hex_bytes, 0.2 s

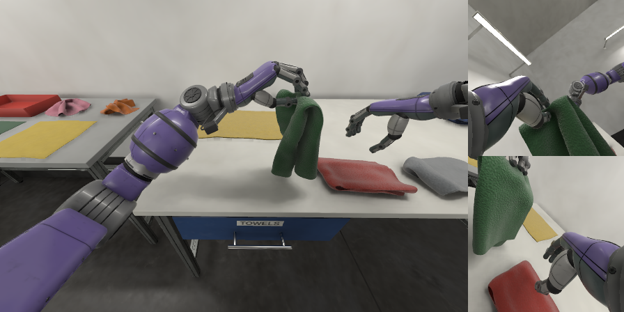R 338 231 340, -6 99 13, -41 -14 90, 50, tips 15 14 124, 21 79 125, 4 80 125, -13 80 122. L 139 122 338, 93 37 0, -37 93 0, 3, tips 13 -42 122, 22 -60 126, 3 -60 126, -13 -55 122. Base. Head 0 40. Camera 1169, 0 65 76, 100 0 0

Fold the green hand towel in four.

800800800800800800794800800800800800800800800800800800800800800800800800800FFF800800800800800800800800800800800800800800800800800
